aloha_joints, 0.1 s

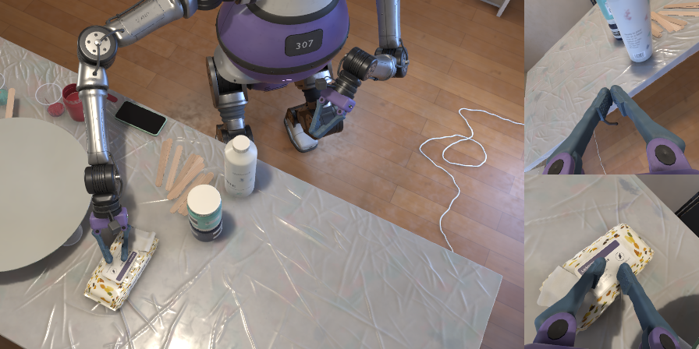R joints 91 71 -117 64 -75 24 -3, 605 -654 66, 68 -9 -73, -14 -99 0, 20. L joints 32 4 -41 118 -151 81 -13, 460 -72 170, 47 -67 -57, -88 -41 -24, 0. Torso joints 146. Camera 1147 -517 1487, -41 18 -89, 31 95 5
[0.566, 0.069, -0.720, 2.055, -2.630, 1.411, -0.219, 0.00, 1.595, 1.239, -2.041, 1.117, -1.308, 0.422, -0.059, 0.20, 0.146]

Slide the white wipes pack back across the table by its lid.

[0.568, 0.067, -0.722, 2.052, -2.632, 1.411, -0.218, 0.00, 1.580, 1.253, -2.033, 1.115, -1.285, 0.425, -0.092, 0.21, 0.146]
